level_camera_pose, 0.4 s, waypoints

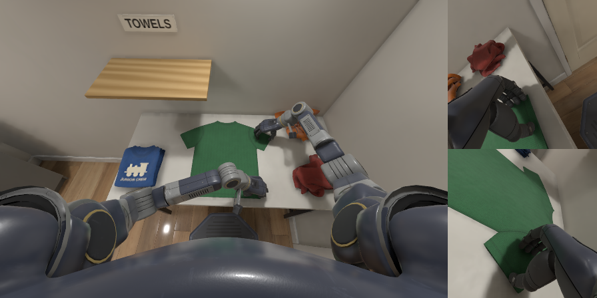R 219 679 462, 0 100 0, -98 0 18, 49, tips 15 15 125, 21 79 126, 4 79 125, -12 79 122, -27 81 109. L 131 680 157, 0 100 1, -100 0 1, 43, tips 15 -18 125, 21 -76 125, 4 -76 125, -12 -77 122, -27 -78 109. Base. Head 0 60. Camera 695, 0 87 50, 100 0 0
R555670365500600500402500518049t500500500i500500500m500500500r500500500l500500500 L533670289500600501400500501043t500500500i500500500m500500500r500500500l500500500 B500500500 E500500

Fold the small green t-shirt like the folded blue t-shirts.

R554670366500600500402500518035t500506500i500491500m500492500r500491500l500491500 L532670289500600500400500501028t500492500i500509500m500508501r500509500l500509500 E500499
